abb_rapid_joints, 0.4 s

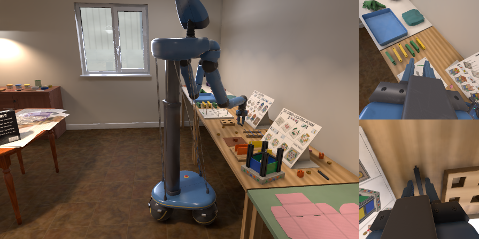R joints -24 28 63 0 -91 128, 556 -8 818, 0 0 -100, -97 25 0, 32. L joints 30 20 142 0 -112 0, 481 448 1195, 66 38 -65, 50 -87 0, 26. Torso joints 714. Base. Camera -758 -1672 1523, 37 87 -31, 92 -39 1
T_ROB_R: MoveAbsJ [-23.6,27.7,63.2,0.0,-90.8,128.3], vmax, fine, tool0;
T_ROB_R: g_MoveTo 31.9;
T_ROB_L: MoveAbsJ [30.2,20.0,141.7,0.2,-112.2,0.0], vmax, fine, tool0;
T_ROB_L: g_MoveTo 25.9;
Set_torso [714.0];
Set_base [0.0,0.0,0.0];

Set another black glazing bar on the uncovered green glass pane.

T_ROB_R: MoveAbsJ [-23.6,27.8,62.1,0.0,-89.8,128.2], vmax, fine, tool0;
T_ROB_R: g_MoveTo 0.0;
T_ROB_L: MoveAbsJ [30.2,20.0,141.6,0.2,-112.1,0.0], vmax, fine, tool0;
Set_base [0.0,0.2,0.0];
